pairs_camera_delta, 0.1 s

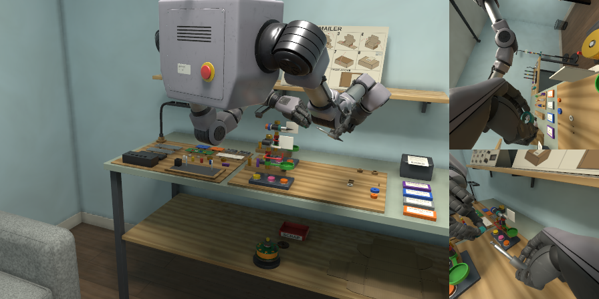R 433 -55 1516, -50 86 14, -7 -21 98, 11, tips 14 33 124, 22 61 125, 5 58 125, -12 43 56, -28 40 51. L 315 -101 1514, 75 63 21, -31 5 95, 19, tips 15 -27 124, 22 -62 125, 5 -61 125, -12 -43 56, -28 -40 51. Base. Camera 1377, 2 -95 -30

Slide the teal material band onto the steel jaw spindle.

R: position x=-4 y=-6 z=-1 rotation rx=-0.2 ry=-1.4 rz=+1.2 grip=-11 thumb thumb_x=+5 thumb_y=+32 thumb_z=-14 index index_x=-1 index_y=-16 index_z=-6 middle middle_x=+0 middle_y=-14 middle_z=-7 ring ring_x=+0 ring_y=+0 ring_z=+0 little little_x=+0 little_y=+0 little_z=+0 | L: position x=+16 y=-9 z=-9 rotation rx=+1.6 ry=+7.7 rz=-7.1 grip=-14 thumb thumb_x=+1 thumb_y=-12 thumb_z=-3 index index_x=+0 index_y=+5 index_z=-1 middle middle_x=+0 middle_y=+9 middle_z=-4 ring ring_x=+0 ring_y=+0 ring_z=+0 little little_x=+0 little_y=+0 little_z=+0 | base forward=+0 left=+0 turn_left=+0.0
